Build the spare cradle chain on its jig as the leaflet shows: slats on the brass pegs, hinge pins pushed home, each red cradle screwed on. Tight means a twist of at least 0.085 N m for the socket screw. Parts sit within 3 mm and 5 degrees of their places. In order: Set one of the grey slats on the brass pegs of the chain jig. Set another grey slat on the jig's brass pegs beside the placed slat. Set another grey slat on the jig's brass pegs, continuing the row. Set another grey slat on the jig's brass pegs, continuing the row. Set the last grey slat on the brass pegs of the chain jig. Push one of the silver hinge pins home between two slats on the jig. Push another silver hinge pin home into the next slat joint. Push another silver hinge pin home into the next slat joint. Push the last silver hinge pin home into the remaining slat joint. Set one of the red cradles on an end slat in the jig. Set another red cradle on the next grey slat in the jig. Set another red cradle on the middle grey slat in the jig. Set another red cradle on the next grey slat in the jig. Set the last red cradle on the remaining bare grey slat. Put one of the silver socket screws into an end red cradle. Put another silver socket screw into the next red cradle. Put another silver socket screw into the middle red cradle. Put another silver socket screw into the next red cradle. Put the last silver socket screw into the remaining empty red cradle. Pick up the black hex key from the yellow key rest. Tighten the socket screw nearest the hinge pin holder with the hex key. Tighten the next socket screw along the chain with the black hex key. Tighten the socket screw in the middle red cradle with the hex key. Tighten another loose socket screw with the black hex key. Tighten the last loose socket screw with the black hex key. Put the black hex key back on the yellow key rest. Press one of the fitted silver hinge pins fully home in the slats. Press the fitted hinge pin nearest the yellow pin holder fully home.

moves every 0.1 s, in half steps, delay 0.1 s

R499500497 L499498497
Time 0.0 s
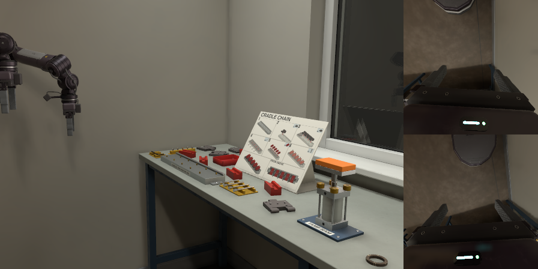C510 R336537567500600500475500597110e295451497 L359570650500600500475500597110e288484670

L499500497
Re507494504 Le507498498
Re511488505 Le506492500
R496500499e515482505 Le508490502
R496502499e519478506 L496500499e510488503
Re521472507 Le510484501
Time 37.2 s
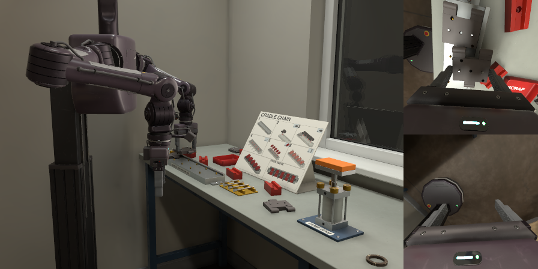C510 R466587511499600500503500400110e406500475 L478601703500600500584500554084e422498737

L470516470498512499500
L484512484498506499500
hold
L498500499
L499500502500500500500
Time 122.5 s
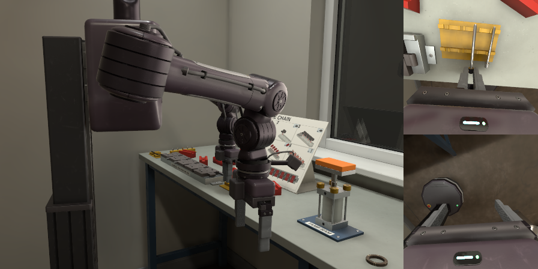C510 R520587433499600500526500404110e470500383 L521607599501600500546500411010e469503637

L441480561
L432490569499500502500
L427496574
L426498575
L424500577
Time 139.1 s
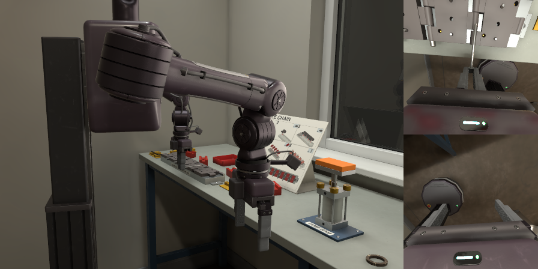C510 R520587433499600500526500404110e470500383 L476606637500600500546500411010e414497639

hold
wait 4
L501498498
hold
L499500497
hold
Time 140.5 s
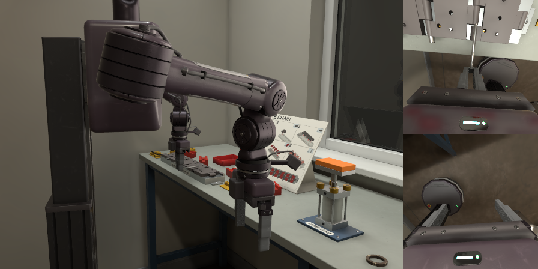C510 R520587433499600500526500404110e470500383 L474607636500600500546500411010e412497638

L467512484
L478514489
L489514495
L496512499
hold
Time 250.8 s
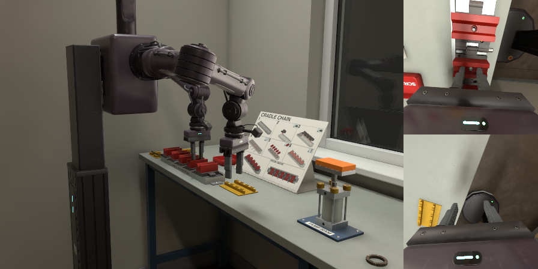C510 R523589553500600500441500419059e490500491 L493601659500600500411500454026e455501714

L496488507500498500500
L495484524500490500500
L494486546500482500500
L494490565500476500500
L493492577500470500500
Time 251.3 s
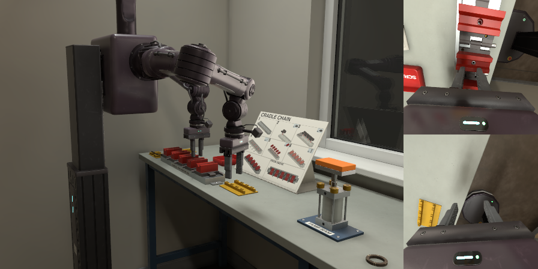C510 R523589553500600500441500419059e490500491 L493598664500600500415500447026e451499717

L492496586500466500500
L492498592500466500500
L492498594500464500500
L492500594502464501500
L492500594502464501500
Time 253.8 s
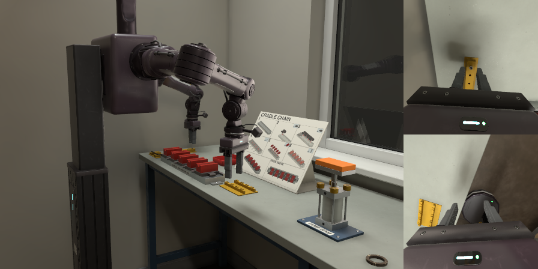C510 R523589553500600500441500419059e490499491 L486607776500600499547499412026e441510722

hold
hold
hold
hold
L495498494
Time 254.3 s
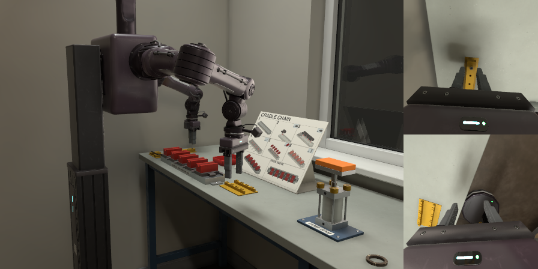C510 R523589553500600500441500419059e490499491 L486607776500600500547500412026e441510722

hold
hold
hold
L497508495
L497518495
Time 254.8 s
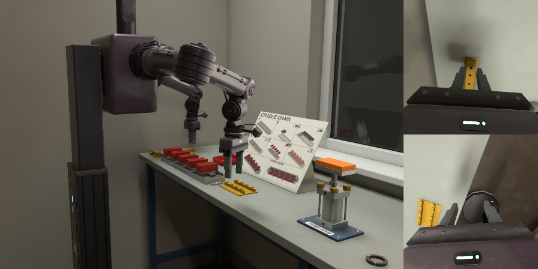C510 R523589553500600500441500419059e490499491 L486607776500600500547500412026e440510723

L497522495
L497520495502500501500
L495512496
hold
hold
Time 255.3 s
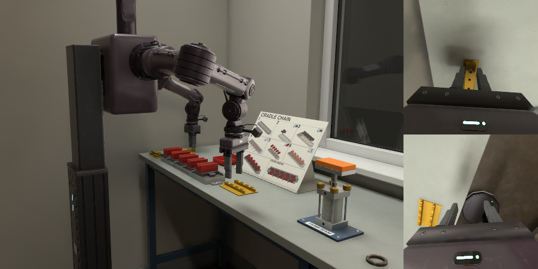C510 R523589553500600500441500419059e490499491 L486612776500600500547501412026e443514720

hold
L497498495500500500474
hold
hold
hold
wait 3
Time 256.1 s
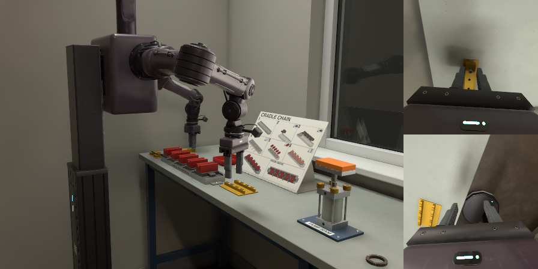C510 R523589553500600500441500419059e490499491 L486612776500600500547501412026e443514720

hold
hold
hold
L497496497
L497486497
L495474496
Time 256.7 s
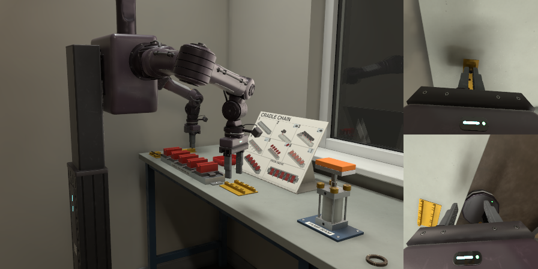C510 R523589553500600500441500419059e490499491 L486612776500600500547501412008e443514720

L495460496
L495452496
L497456497
L497468497
L497482497
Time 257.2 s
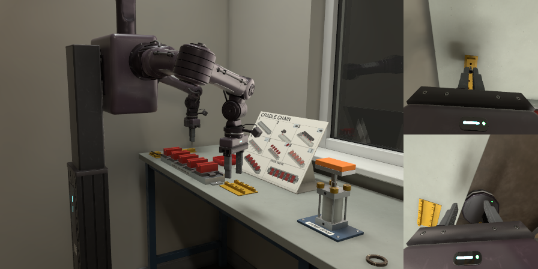C510 R523589553500600500441500419059e490499491 L486602776500600501547501412008e437507725

hold
hold
hold
B499496500
B495486499
B491472499
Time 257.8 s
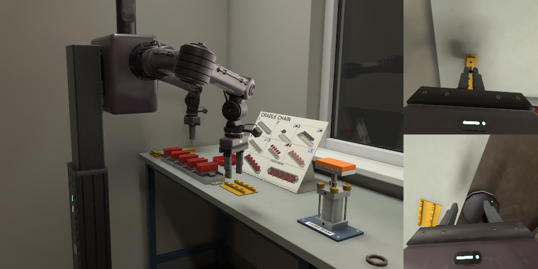C510 R523589553500600500441500419059e490499490 L486601776500600500547500412008e437505725

B487460499
B484451498
B482448498
B483451498
B486458498
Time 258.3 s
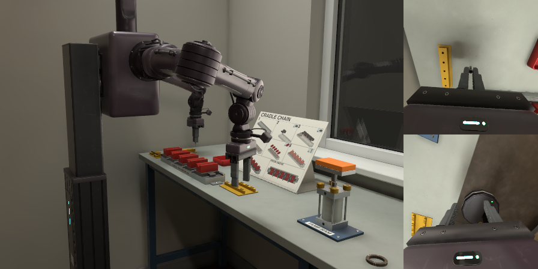C510 R527590528500600500441500420059e493500467 L492600751500600501546501411008e441505702

B490469499
B494483500
hold
hold
hold
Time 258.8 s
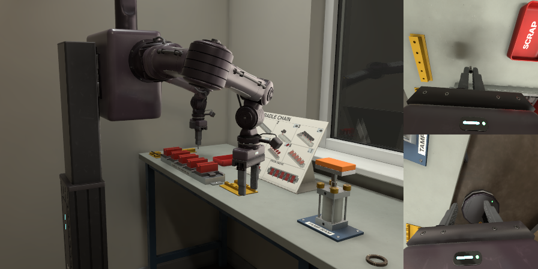C510 R529590513500600500440500420059e496499452 L494600736500600501546501411008e445506686

hold
hold
hold
hold
hold
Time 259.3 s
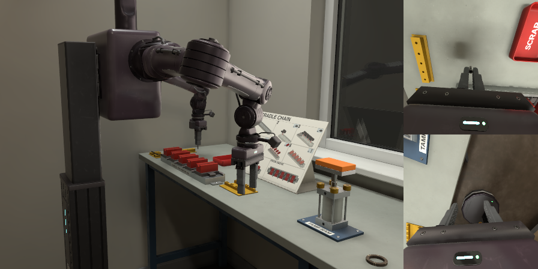C510 R529589514500600500440500420059e496499452 L494600737500600500546501411008e444505687

hold
hold
L497484495
L497470489500504500500
L500462473500512500500
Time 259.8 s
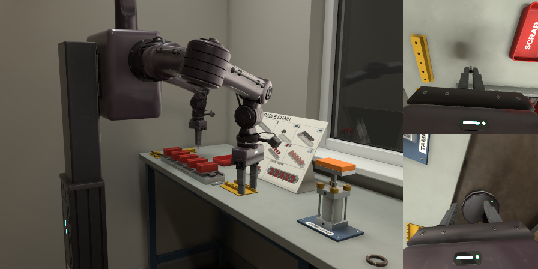C510 R529589514500600500440500420059e496499452 L494599737500600501546501411008e444505688

L500462458500518500500
L501470444500524500500
L502480432498530499500
L505488424498534499500
L507492418500538500500
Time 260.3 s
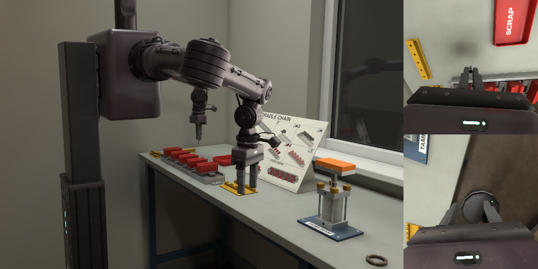C510 R529589514500600500440500420059e496499452 L495591724500600501528501404008e433498692

L506496414500538500500
L506498414498538499500
L506498414497540501500
L505498416499538502500
L506496414500538500500
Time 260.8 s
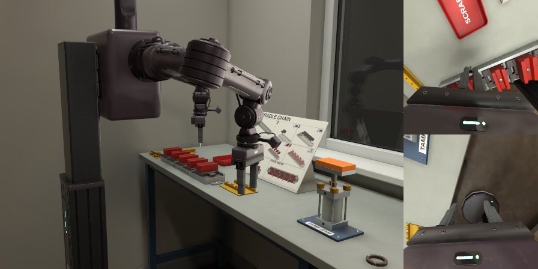C510 R529589514500600500440500420059e496499452 L497590701500600500491500400008e428496693

L506496414498540499500
L506498414498540499500e521492494
L505498416500538500500
L505498416500538500500
L505498416498538499500
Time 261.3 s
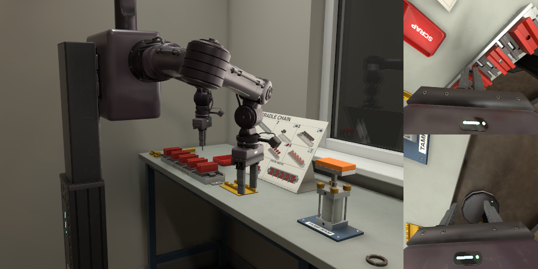C510 R529589514500600500440500420059e496500452 L500590678500600501455501411008e432495692

L505498416498540499500
L507498416500538500500
L505498416500538500500
L504500420498536499500
L504504426498534499500
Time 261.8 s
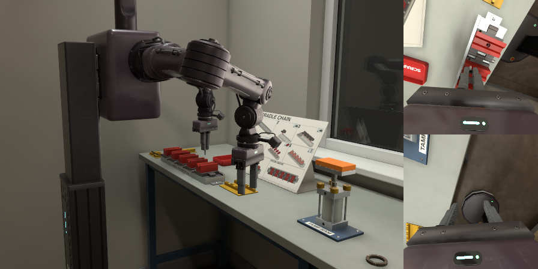C510 R529589514500600500440500420059e496500452 L502590654500600500425500433008e442495689

L503510436500530500500
L502514454500522500500
L500516475498512499500e523504488
L499510491
hold
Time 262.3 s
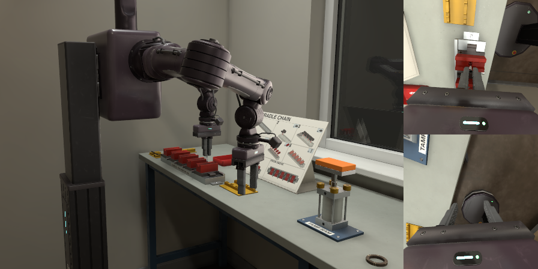C510 R529589514500600500440500420059e496499452 L503593639500600500412500453008e451496684

L497498501500500500500
hold
hold
L497502501
L497504503502502501500
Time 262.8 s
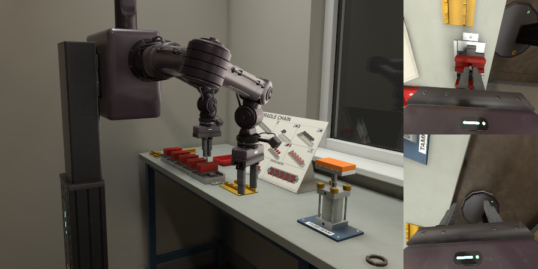C510 R529589514500600500440500420059e496499452 L503593639500600500412500453008e452496684

L497506503
L497506503
L497506503501500498500
L497508501
L496510501
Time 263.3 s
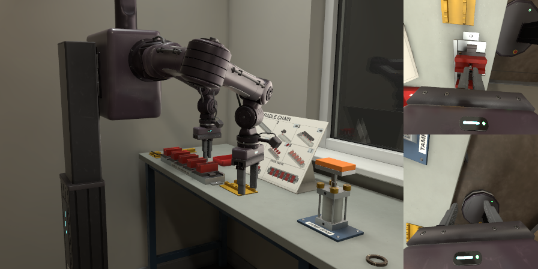C510 R529589514500600500440500420059e496499452 L503595639500600501411500454008e452497684

L496510501
L497510501
L498508499
L498508499
L497510501
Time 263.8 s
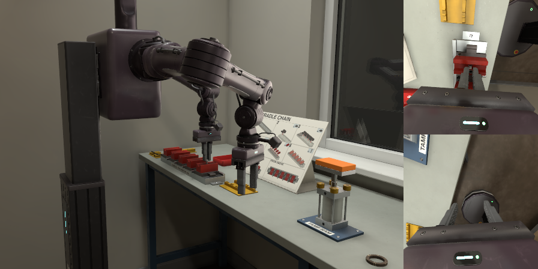C510 R529589514500600500440500420059e496499452 L503598639500600501411500454008e452499683

L497510501
L497510501
L498510499
L498508499
hold
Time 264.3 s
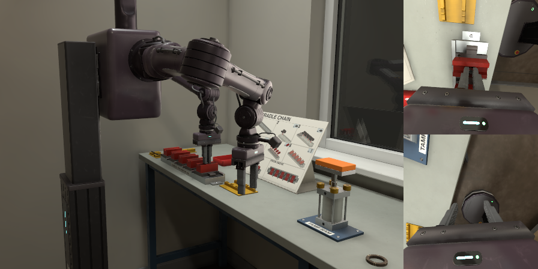C510 R529589514500600500440500420059e496499452 L503601639500600501411500454008e453500683

hold
L497500501
hold
hold
hold
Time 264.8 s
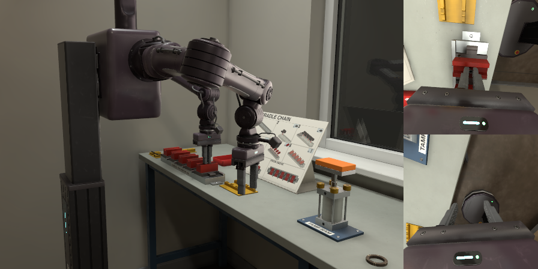C510 R529589514500600500440500420059e496499452 L503601639500600501411500454008e453500683

hold
hold
hold
hold
L497498501500500500518
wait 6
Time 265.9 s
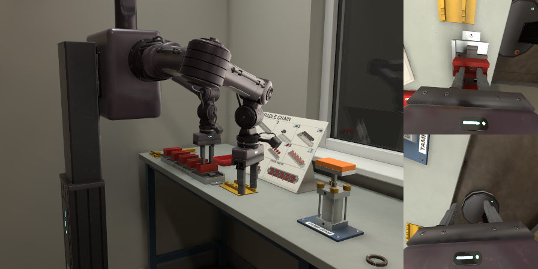C510 R529589514500600500440500420059e496499452 L503601640500600501411500454026e453500683

L496492501500496500500
L494486506500488500500
L486486519500472500500
L480488531500454500500
L475492538499440497500
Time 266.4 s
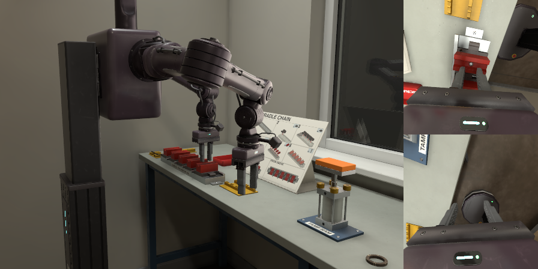C510 R529589514500600500440500420059e496499452 L502598642500600501419500441026e451499684

L472494542499434497500
L469496545500430500500
L469500547500426500500
L471500547500422500500
L470498549500422500500
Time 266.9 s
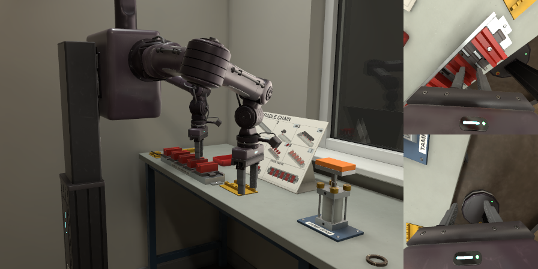C510 R529589514500600500440500420059e496499452 L494597654500600500474500404026e438501690

L468500549501424498500e454496513
L469500547501424498500
L471498547500422500500
L468500549500422500500
L469500547500424500500
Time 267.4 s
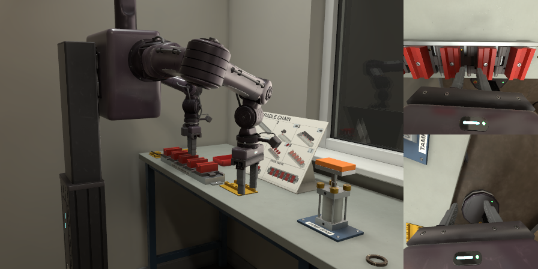C510 R529589514500600500440500420059e496499452 L486597668501600501546500411026e424501694

L469500547500424500500
L471498547500424500500
L468498549500424500500
L470498549500422500500
L469500547500422500500
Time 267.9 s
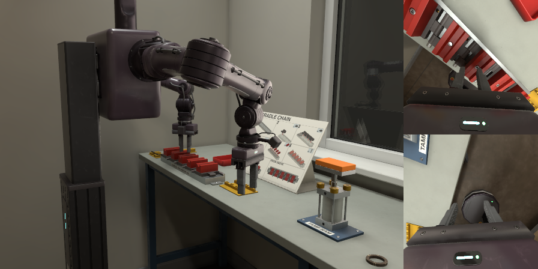C510 R529589514500600500440500420059e496499452 L478597681500600500594500465026e412502695

L469500545502424501500e471494499
L471500547502424501500e475492499
L471498547501424498500
L471498547501424498500
L471500547500422500500
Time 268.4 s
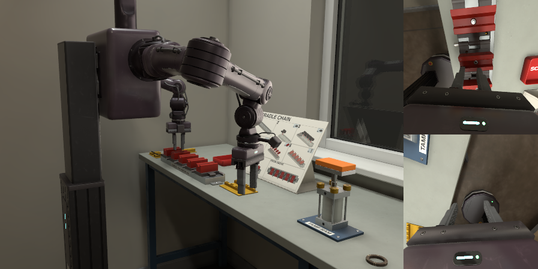C510 R529589514500600500440500420059e496499452 L470597694500600501593499538026e402501694

L469500547500422500500
L471498547500424500500
L469498545500424500500
L469498545500424500500
L471500547500424500500
